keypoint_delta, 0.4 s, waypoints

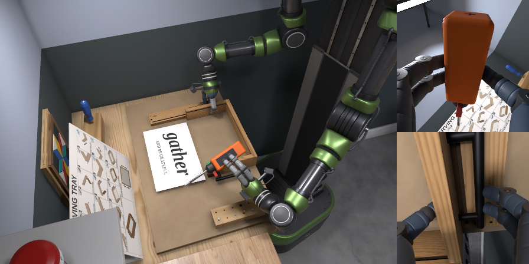R 24 1051 1019, -2 100 1, -28 -1 96, 44, tips 0 -30 145, 12 31 146, -12 32 146. L 68 846 589, -66 -53 54, -14 79 60, 35, tips 0 28 145, 12 -25 145, -12 -24 145. Base. Camera 1951, -2 77 64, 100 3 0

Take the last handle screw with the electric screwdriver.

R501506500497499511505500485t500527491i500474493m500474493 L515497524464482430463517435t500462482i500527490m500530487 B500500500
